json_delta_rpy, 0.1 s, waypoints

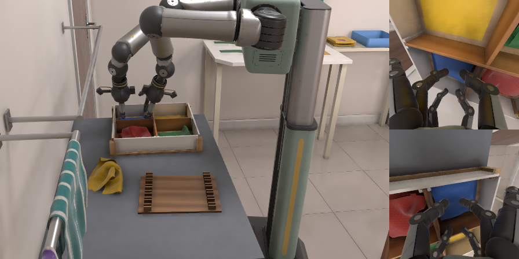R 605 -52 87, 3 -31 -95, 21 -93 31, 19, tips 0 -19 145, 23 97 134, 0 18 146, -23 95 134. L 510 -72 85, 38 -21 -90, -20 93 -30, 20, tips 0 19 145, 23 -101 131, 0 -18 146, -23 -100 131. Base. Camera 241 1535 800, 3 -90 -44, -100 -5 3

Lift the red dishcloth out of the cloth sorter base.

{"right": {"position": {"x": -1.1, "y": 2.7, "z": 3.8}, "rotation": {"roll": -0.7, "pitch": 0.0, "yaw": 0.1}, "grip": 0.21, "thumb": {"thumb_x": 0.0, "thumb_y": -3.2, "thumb_z": -0.2}, "index": {"index_x": 0.0, "index_y": 4.9, "index_z": -4.8}, "middle": {"middle_x": 0.0, "middle_y": 3.6, "middle_z": 0.7}, "ring": {"ring_x": 0.0, "ring_y": 4.9, "ring_z": -3.6}}, "left": {"position": {"x": 0.0, "y": 1.8, "z": 4.1}, "rotation": {"roll": -0.8, "pitch": -0.3, "yaw": 0.1}, "grip": 0.21, "thumb": {"thumb_x": 0.0, "thumb_y": 3.8, "thumb_z": -0.2}, "index": {"index_x": 0.0, "index_y": -2.4, "index_z": -2.6}, "middle": {"middle_x": 0.0, "middle_y": -2.2, "middle_z": 0.1}, "ring": {"ring_x": 0.0, "ring_y": -2.5, "ring_z": -2.2}}, "base": {"forward": 0.0, "left": 0.2, "turn_left": 0.0}}
